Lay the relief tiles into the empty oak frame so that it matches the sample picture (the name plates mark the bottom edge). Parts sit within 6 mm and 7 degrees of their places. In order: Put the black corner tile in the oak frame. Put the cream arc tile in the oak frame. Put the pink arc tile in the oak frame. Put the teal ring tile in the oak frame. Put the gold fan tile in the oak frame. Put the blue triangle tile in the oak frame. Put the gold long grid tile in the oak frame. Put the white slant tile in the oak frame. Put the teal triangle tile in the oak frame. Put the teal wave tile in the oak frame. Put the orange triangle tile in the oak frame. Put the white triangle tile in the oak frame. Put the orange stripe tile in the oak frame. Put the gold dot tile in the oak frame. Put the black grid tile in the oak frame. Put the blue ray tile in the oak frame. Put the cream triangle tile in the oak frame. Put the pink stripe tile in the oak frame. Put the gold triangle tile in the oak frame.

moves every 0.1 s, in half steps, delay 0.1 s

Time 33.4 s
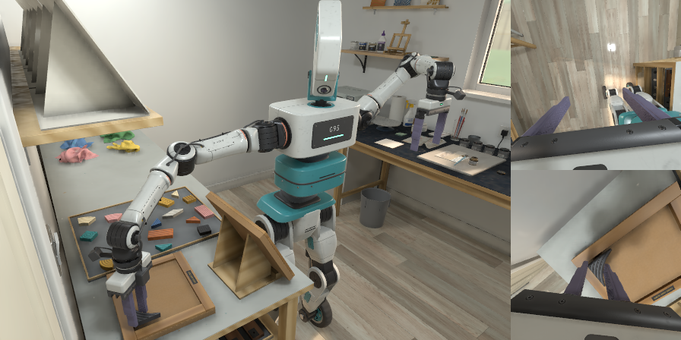C524 R420688421500600500525500597039e444598488 L656608545500600500417500445128e663545620

R500510500
R500508500
R499512494
R499518490500502500510
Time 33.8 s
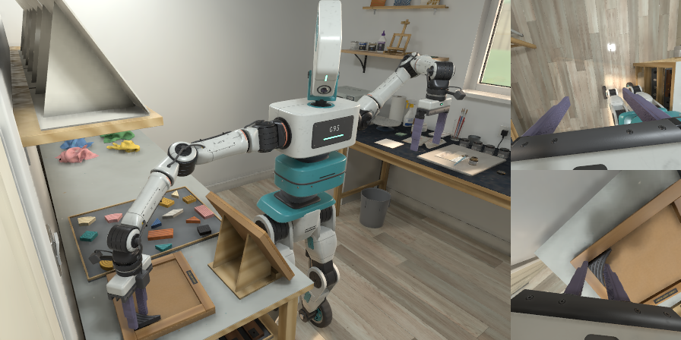C524 R420691420500600500525500597039e445598486 L656608545500600500417500445128e663545620

R497512492500502500506
hold
R500502498498500500500
hold
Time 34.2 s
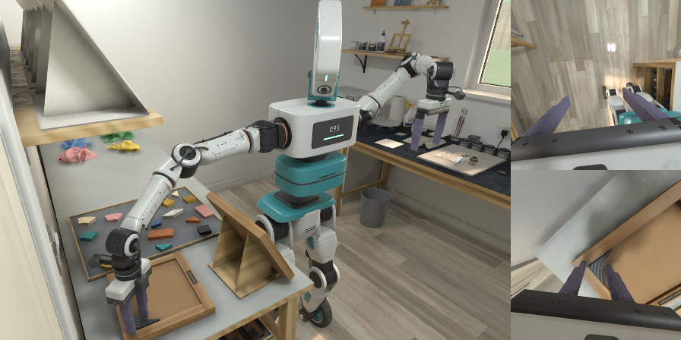C524 R420693419500600500526500597045e447598484 L656608545500600500417500445128e663545620

hold
hold
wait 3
R500480500
R500460500
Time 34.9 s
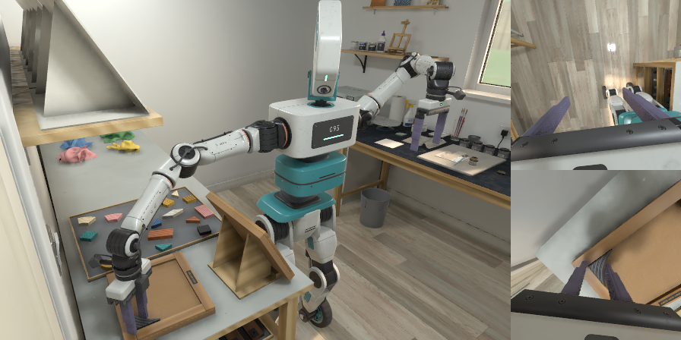C524 R420693419500600500526500597045e447598485 L656608545500600500417500445128e663545620

R500452500
R500456500
R498474500
R500492500
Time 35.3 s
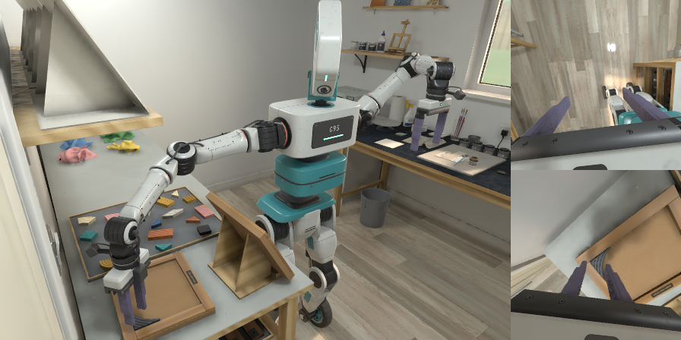C524 R420683419500600499526500597045e443598489 L656608545500600500417500445128e663545620

hold
hold
B497500500
B490500500
R498500502 B479500500
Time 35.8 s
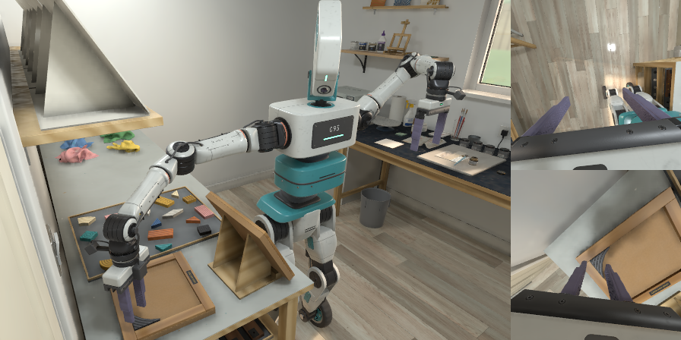C524 R420682419500600500526500597045e443598489 L656608546500600500417500445128e663545620

B468500500
B459500500
B451500500
B444500500
